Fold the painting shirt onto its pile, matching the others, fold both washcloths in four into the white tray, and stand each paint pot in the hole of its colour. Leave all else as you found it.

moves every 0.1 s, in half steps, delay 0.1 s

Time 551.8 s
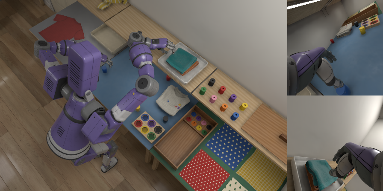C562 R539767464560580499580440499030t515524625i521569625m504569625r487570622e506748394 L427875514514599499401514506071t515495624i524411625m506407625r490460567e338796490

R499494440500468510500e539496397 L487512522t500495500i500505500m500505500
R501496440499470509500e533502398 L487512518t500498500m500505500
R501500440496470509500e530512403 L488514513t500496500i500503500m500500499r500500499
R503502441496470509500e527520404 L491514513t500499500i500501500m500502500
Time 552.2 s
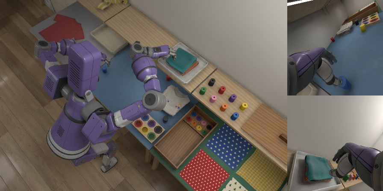C562 R539766452554584511582445517030t515524625i521569625m504569625r487570622e515747373 L424877518514599499401514506057t515489625i524417625m506416625r490460566e338797490

R505504442496470509500 L495514511t500497500i500502500m500502500
R506508440496470509500e523542406 L493516510t500501500i500499500m500501501
R507512439496470509500e524560411 L494516508
R510516438496470509500e520570416 L494516508t500502500i500499500
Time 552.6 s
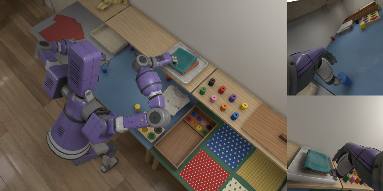C562 R539767440545587520579451536030t515524625i521569625m504569625r487570622e520753353 L422881520514599499401514506054t515487625i524418625m506418625r490460566e339798491

R513518440495470511500e510564417 L495516507
R513518440496470509500 L495516507
R510516451497476508500 L498514503
R508516461498482506500 L500512500
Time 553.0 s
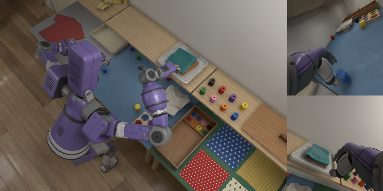C562 R541771428535590526572457554030t515524625i521569625m504569625r487570622e522766336 L421884522514599499401514506056t515488625i524418625m506417626r490460566e340800491

R504510481498490503500
R502504494499496502500
L499502502
hold
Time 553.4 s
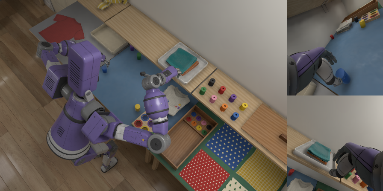C562 R541772424531591527570459559030t515524625i521569625m504569625r487570622e521770328 L422885522514599499401514506056t515488625i524418625m506417626r490460566e341800492

L500500500
hold
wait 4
L500506500t500498500i500502500m500503500
L500516500t500497500m500502499
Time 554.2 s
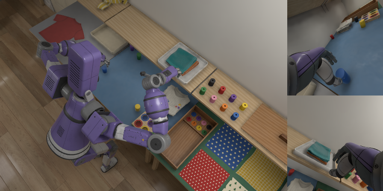C562 R541772424531591527570459559030t515524625i521569625m504569625r487570622e521770328 L421885522514599499401514506056t515488625i524418625m506417626r490460566e341801492

L500524500t501491499i500504500m500504499r500500499
L500530500t500499500i500501500m500501500r500500501
L500532500t500494500i500504500m500504500r500500499
L500532500t500503500i500501500m500500501r500500501
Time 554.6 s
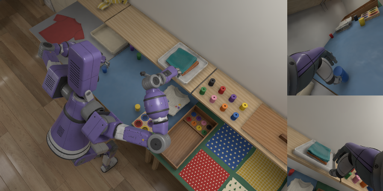C562 R541772424531591527570459559030t515524625i521569625m504569625r487570622e521770329 L421890522514599499401514506048t515483624i524421625m506421625r490460566e342803492

L500526503t500502500i500499500
L500520500i500499500m500498500
L499510502i500499500
hold
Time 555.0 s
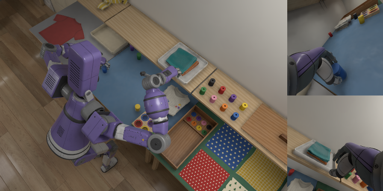C562 R541772424531591527570459559030t515524625i521569625m504569625r487570622e521770329 L421895522514599499401514506050t515485624i524421625m506421625r490460566e344806493

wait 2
Lt500495500i500505500m500505500
hold
Lt500495500i500505500m500505500
Lt500496500i500505500m500505500
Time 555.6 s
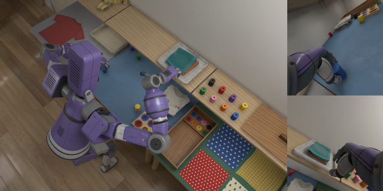C562 R541772424531591527570459559030t515524625i521569625m504569625r487570622e521770329 L421895522514599499401514506042t515481624i524425625m506425625r490460566e344806493

Lt500496500i500505500m500505500
Lt500496500i500505500m500505500
Lt500499500i500501500m500501500
Lt500495499i500502499m500502499r500500499
Lt501490498i499504499m500503498r500500497
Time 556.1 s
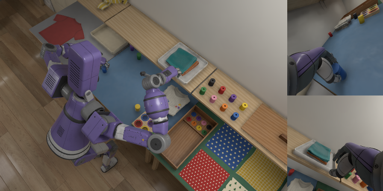C562 R541772424531591527570459559030t515524625i521569625m504569625r487570622e521770329 L421895522514599499401514506037t515480625i524429626m506428626r490460566e344806493

Lt501488497i499506498m500505498
Lt501489498i499505499r500500497
Lt500489498i499506499m500506499r500500497
hold
